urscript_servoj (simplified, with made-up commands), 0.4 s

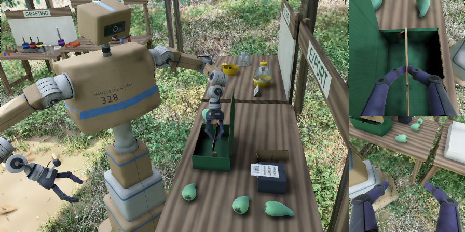R joints -38 68 32 122 -59 13 136, 288 -337 184, 34 63 -70, 88 -47 0, 80, tips 0 -49 146, 0 48 147. L joints -11 67 -1 120 -62 -14 149, 310 353 108, 33 -36 -87, -75 -66 -2, 0, tips 0 8 146, 0 -7 146. Torso joints 583. Base. Camera 1190 -446 921, -73 47 -49, 59 81 -9
right: servoj([-0.6601, 1.1857, 0.5525, 2.1285, -1.0291, 0.2331, 2.3661])
right: rq_move(93)
right: set_thumb([0.000, -0.049, 0.146])
right: set_index([0.000, 0.048, 0.147])
left: servoj([-0.1965, 1.1737, -0.0140, 2.1015, -1.0784, -0.2395, 2.6090])
left: rq_move(255)
left: set_thumb([0.000, 0.008, 0.146])
left: set_index([0.000, -0.007, 0.146])
set_torso([0.583])
set_base([0.000, 0.000, 0.0000])

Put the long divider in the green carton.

right: rq_move(92)
left: servoj([-0.1863, 1.0753, -0.1001, 1.9783, -1.0138, -0.2971, 2.4426])
left: set_thumb([0.000, 0.000, 0.142])
left: set_index([0.000, 0.006, 0.140])
